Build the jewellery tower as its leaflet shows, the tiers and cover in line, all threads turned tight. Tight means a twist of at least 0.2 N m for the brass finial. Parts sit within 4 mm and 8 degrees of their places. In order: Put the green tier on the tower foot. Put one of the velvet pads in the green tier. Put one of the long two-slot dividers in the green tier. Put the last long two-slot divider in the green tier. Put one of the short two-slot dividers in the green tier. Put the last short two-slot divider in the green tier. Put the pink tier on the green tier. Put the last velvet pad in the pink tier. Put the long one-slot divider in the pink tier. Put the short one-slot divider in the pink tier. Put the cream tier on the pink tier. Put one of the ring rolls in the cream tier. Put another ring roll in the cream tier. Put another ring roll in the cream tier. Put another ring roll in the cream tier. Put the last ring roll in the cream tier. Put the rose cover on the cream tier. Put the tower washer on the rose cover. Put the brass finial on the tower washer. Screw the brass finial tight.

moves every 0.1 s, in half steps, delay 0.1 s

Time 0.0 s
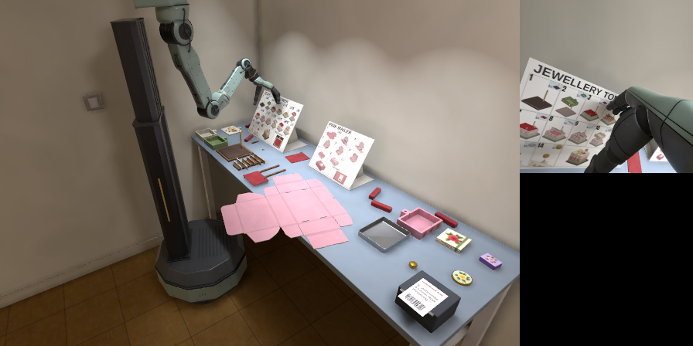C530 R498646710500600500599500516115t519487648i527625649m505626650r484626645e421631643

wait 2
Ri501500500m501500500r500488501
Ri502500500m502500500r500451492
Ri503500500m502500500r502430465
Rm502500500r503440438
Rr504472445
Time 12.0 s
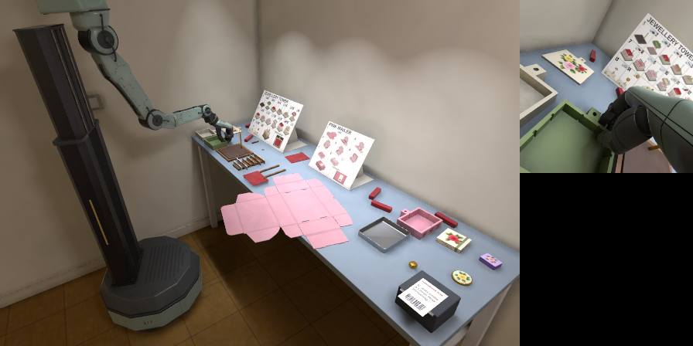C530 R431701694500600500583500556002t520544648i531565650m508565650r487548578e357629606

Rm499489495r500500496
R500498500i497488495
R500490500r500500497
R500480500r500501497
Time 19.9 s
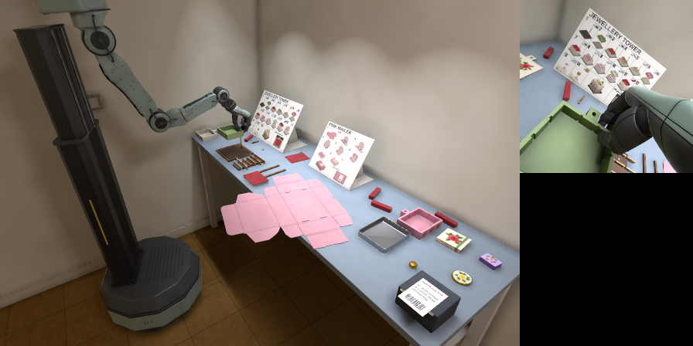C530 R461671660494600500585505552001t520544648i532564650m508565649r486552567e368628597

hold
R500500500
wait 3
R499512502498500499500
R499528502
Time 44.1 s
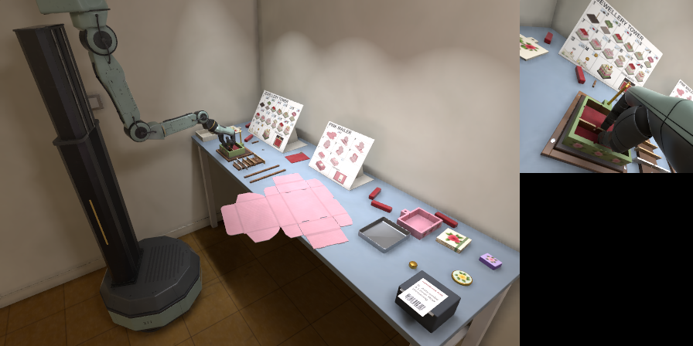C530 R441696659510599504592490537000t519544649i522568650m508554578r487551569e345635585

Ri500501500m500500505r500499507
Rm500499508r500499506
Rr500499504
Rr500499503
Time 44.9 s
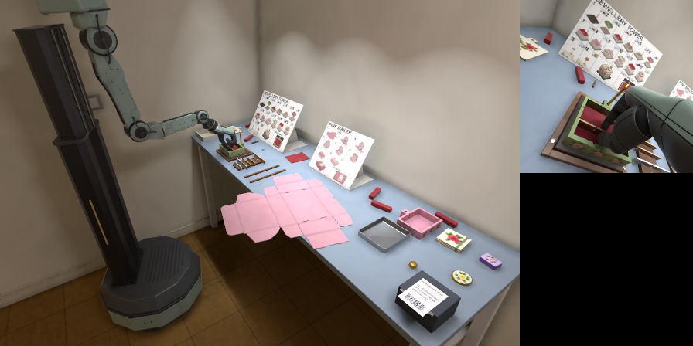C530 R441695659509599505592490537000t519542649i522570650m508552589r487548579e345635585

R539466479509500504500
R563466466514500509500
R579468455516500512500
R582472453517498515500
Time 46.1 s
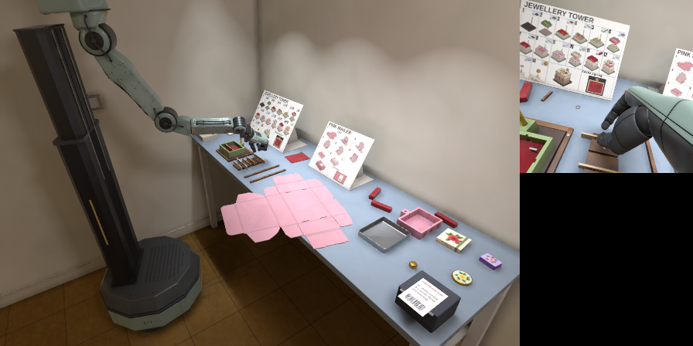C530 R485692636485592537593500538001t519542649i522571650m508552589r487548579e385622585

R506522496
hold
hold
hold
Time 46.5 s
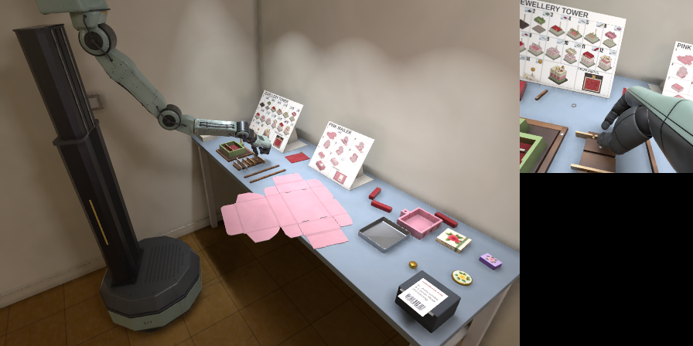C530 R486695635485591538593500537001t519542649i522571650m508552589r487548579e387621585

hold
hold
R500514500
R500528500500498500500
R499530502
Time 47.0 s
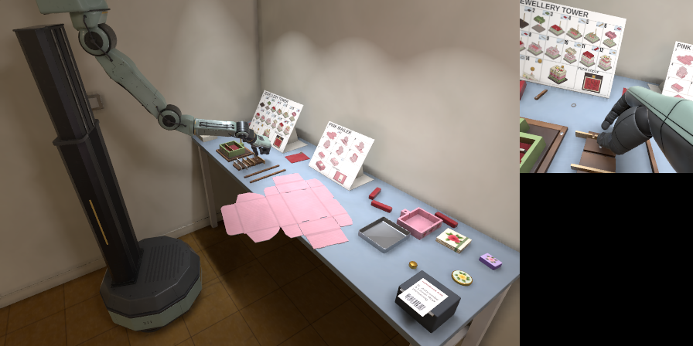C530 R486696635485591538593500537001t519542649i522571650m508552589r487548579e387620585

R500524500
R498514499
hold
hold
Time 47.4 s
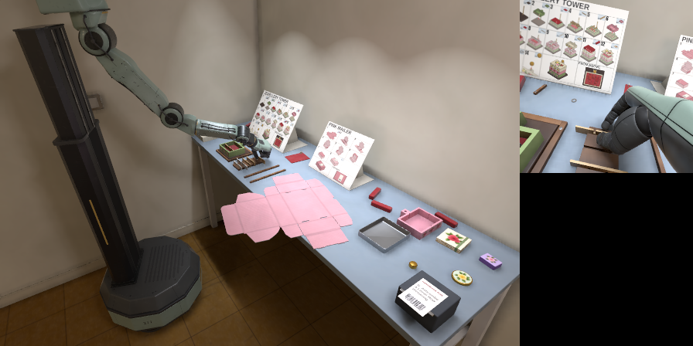C530 R486701635485591538593500538001t520542649i522571650m508552589r487548579e390619585

Rt499502500i500498500
Rt499505500i500495500
hold
Rt499506499i501495500
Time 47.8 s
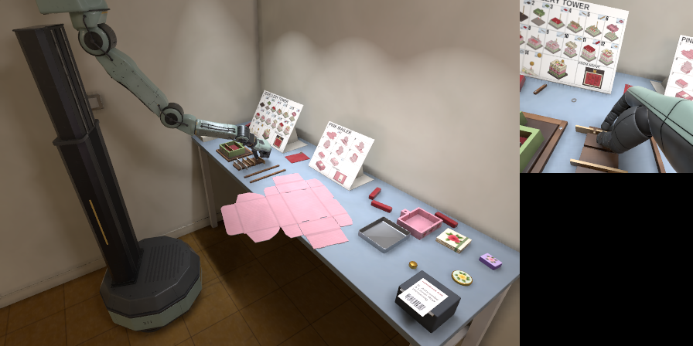C530 R486701635485591538593500538000t520543649i522568650m508552589r487548579e390619585

Rt499505499i501496500
R500494500t499506498i501496498m500500499r500500499
R500482500t500508497i501494497m500500496r500500496
R502472501t500506498i500495498
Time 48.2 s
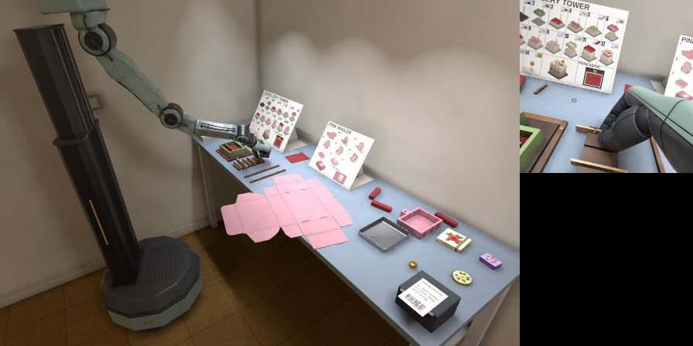C530 R486700635484591538593500538000t520547649i522565650m508552588r487548579e389619585

R499472502t500503499i500495499m500500496r500500496
R497484501m500500496r500501497
hold
hold
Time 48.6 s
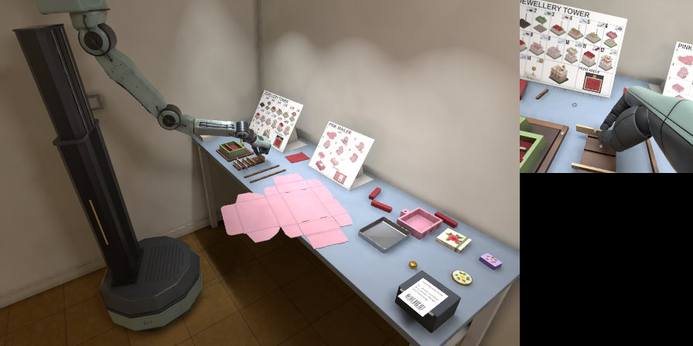C530 R486696635485591538593500538000t520547648i522565650m508553583r487549574e387621585

hold
R501498498
hold
hold
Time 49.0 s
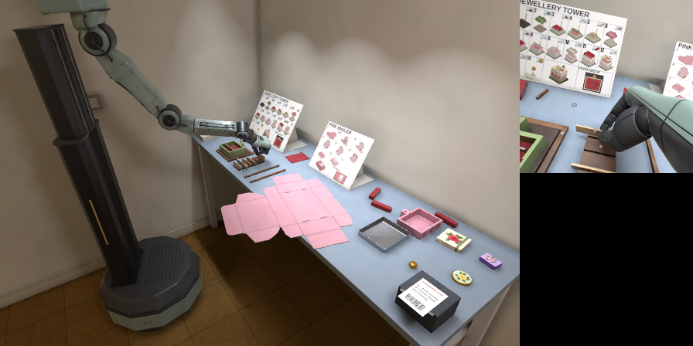C530 R486695635485591538593500538000t520547648i522565650m508552582r487549573e387621585

hold
R489488508
R475476519
R456466532
R439458544501500498500t502504499
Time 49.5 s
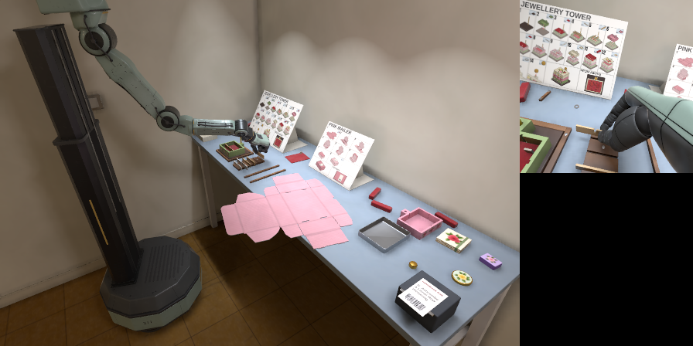C530 R482692638485591538593500538000t520547648i522565650m508552582r487549573e380624585

R429458551t502505499
R422464556i501495498r500501499
R418480561503500499500t501506498i501494498m500500499r500501498
R415498562t501507498m500501498r500501498
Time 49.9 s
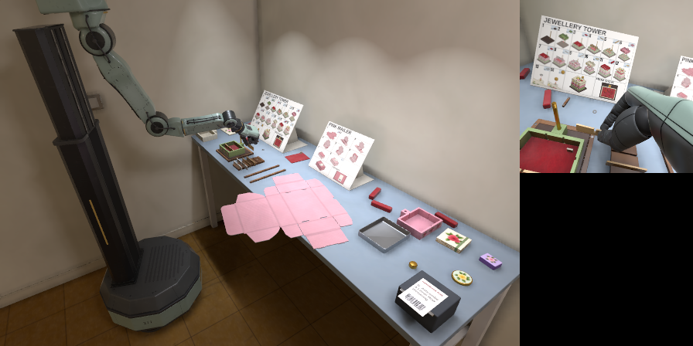C530 R467683649486592538593498537000t521547649i522565650m508552582r487550573e364631586

R419510559m500501497r500501498
R426516553
R450522536i501493498m500500498r500500498
R474524518
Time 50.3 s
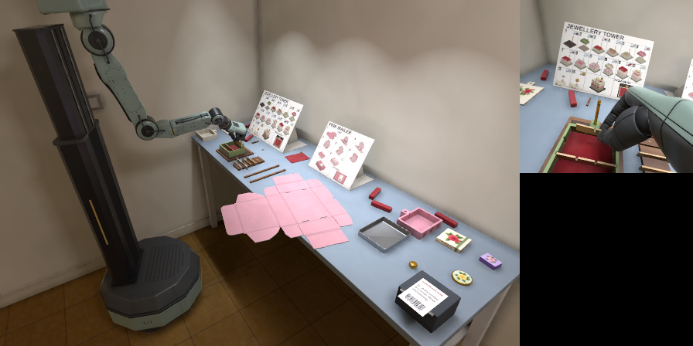C530 R451685660487591538593498537000t521547649i522565650m508554579r487551571e355633586

R490518506t501505499i501494498
R497506501501500498500t501503499i501496498m500500501r500500501
R500500500501500498500m500500502r500500502
Rt501504499m500499503r500499503
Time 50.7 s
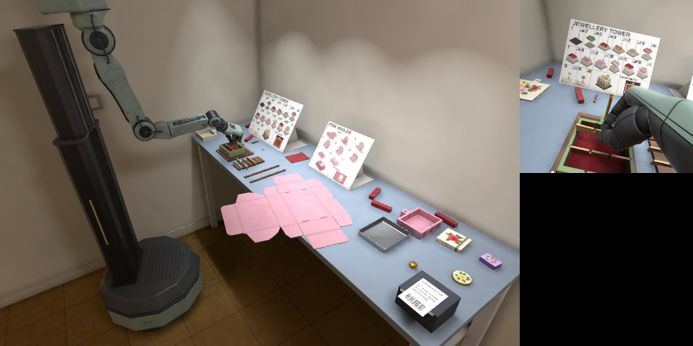C530 R448689663487591539593497537000t520547649i522565650m508553578r487551569e352634586

Ri500496499
hold
hold
hold
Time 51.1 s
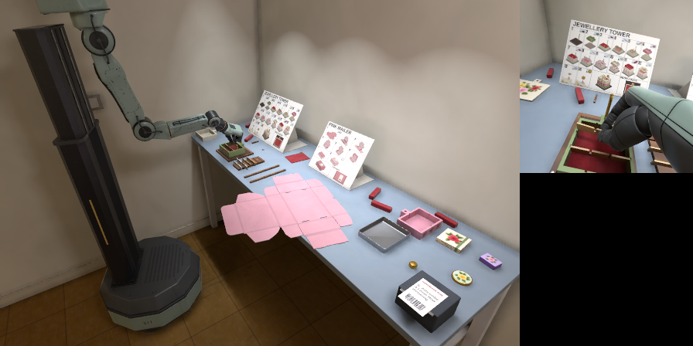C530 R448689663487591539593497537000t521547649i522565650m508552581r487550572e352634586

R500498500499494502500
R502498501499490502500
R504498500499490502500
R501500498501490503500
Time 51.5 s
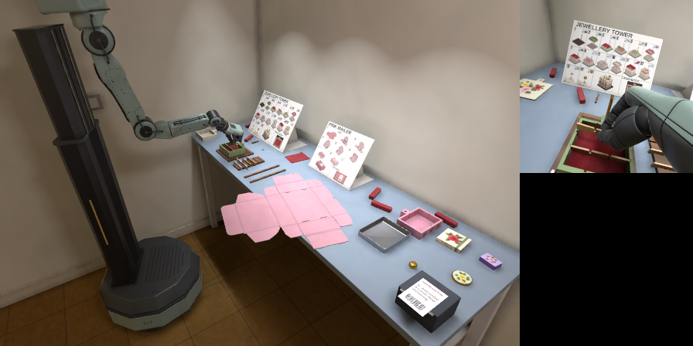C530 R448688663485591538591498542000t521547649i522565650m508552581r487550572e355633586

hold
hold
hold
hold
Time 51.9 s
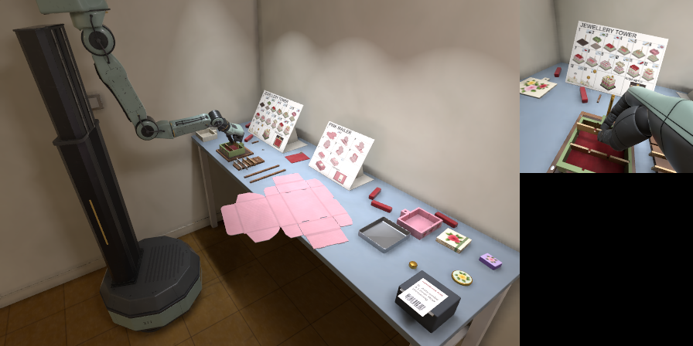C530 R448688663483591538589499545000t521547649i522565650m508552581r487550572e355633586

hold
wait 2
R500504500498500499500
R500510500
R500514500498500499500
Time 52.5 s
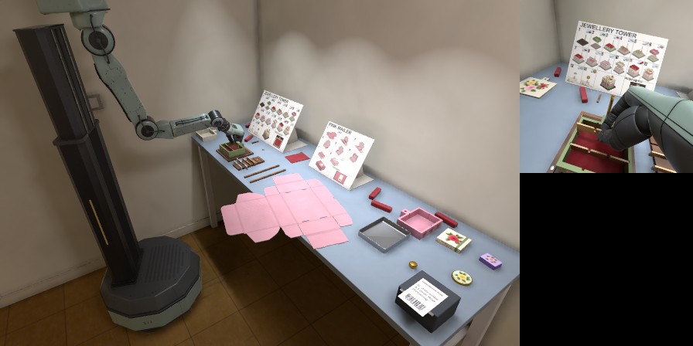C530 R448689663483591537589499545000t521547649i522565650m508552581r487550572e355633587

R500514500
hold
hold
hold
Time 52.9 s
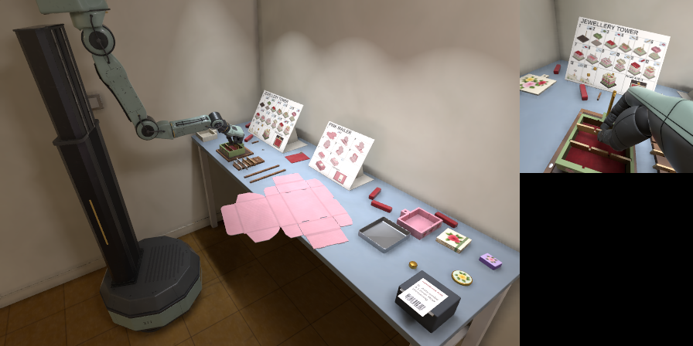C530 R448691663483592537589499545000t521547649i522565650m508552581r487550572e356633587

hold
hold
R500512500
R500522500
R500522500
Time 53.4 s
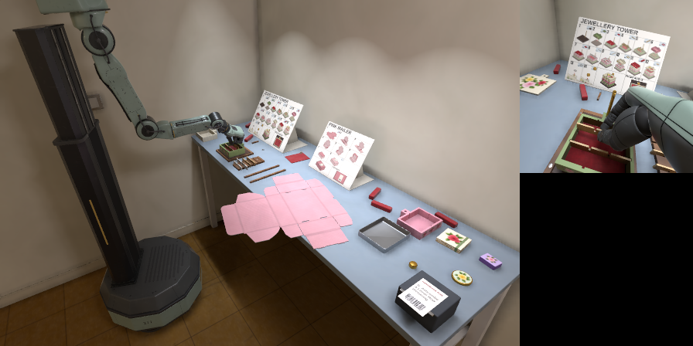C530 R448693663483592537589499545000t521547649i522565650m508552581r487550572e356633587

R500516500t500503499i500497499m500500501r500500501
Rt500501500i500499500r500500501
R500502500t500499500i500501500m500500499r500500499
Rm500500499r500500499
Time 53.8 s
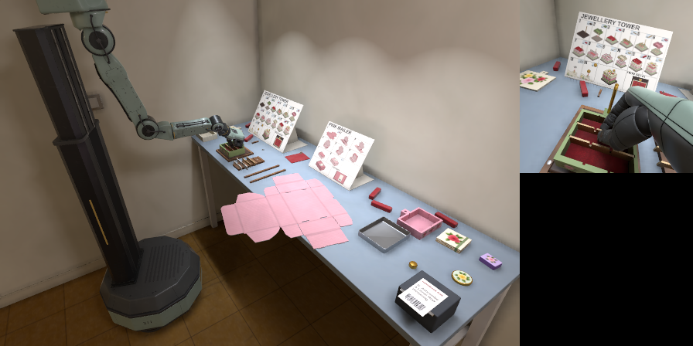C530 R448696663483592537589499545000t521547649i522566650m508552582r487550573e356633587

Rt500499500i500501500
Rt500499500i500501500
Rt500497500i499503500
hold
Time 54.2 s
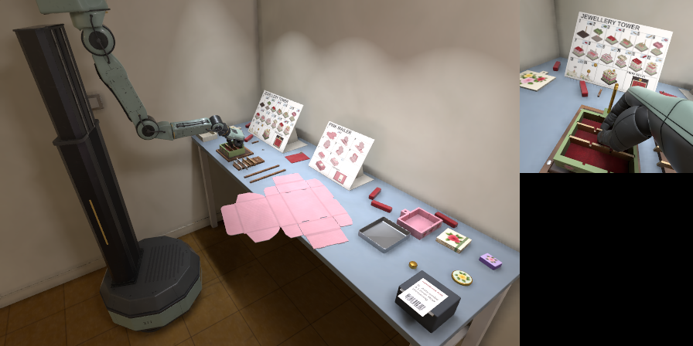C530 R448696663483592537589499545000t520545649i522567650m508552581r487550572e356633587

Ri500502500m500500503r500499503
Ri500501500m500499504r500499505
Rt499500500m500498505r500499506
Rm500499504
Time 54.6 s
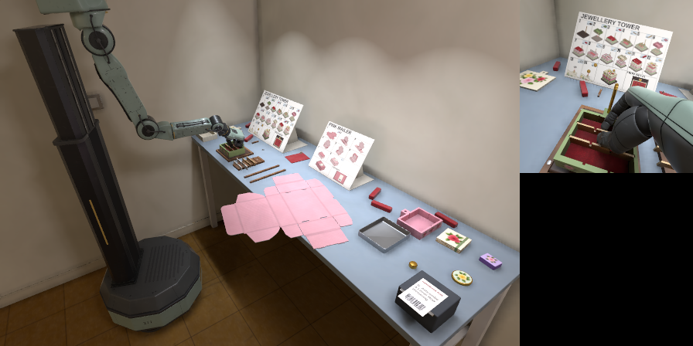C530 R448696663483592537589499545000t520543649i522569650m508552583r487549575e356633587

Rr500500503
Rm500501502
hold
R500498500t500499500i500501500m499501502
R503486495498500499500
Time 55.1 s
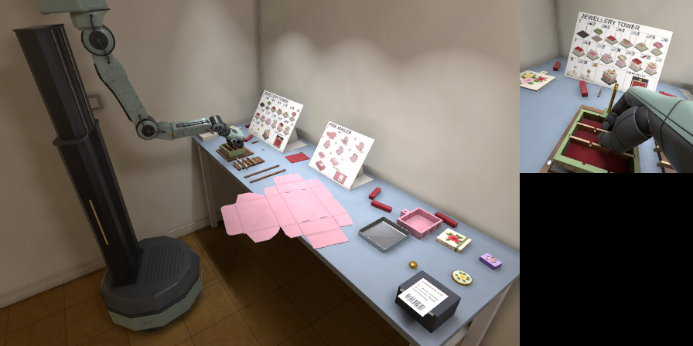C530 R448696663483592537589499545000t519543649i522570650m508552588r487548580e356633587

R508474484495502497500
R521472461487502494500
R534474438482504491500
R541480424477504492500
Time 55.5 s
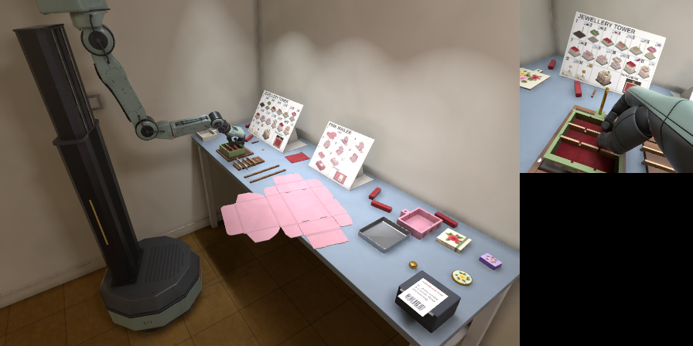C530 R451691656487594531590498543000t519542649i522570650m508552589r487548580e355633586

R543488419476504491500
R544498417474506490500
R543506419474506490500
R541514424476504491500
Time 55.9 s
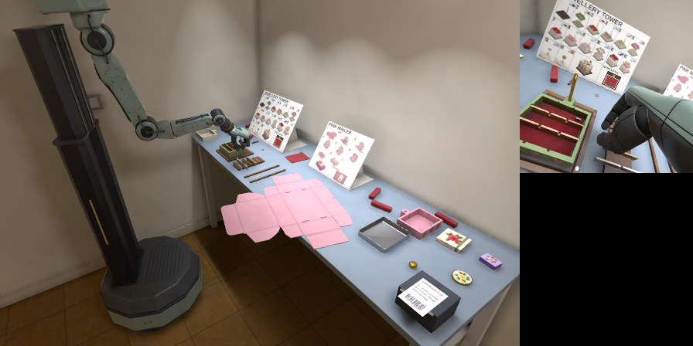C530 R462689635496599512592499539000t519542649i522570650m508552589r487548580e357633584

R536520433477504492500
R522524457485502495500
R509526480492502498500
R503516495
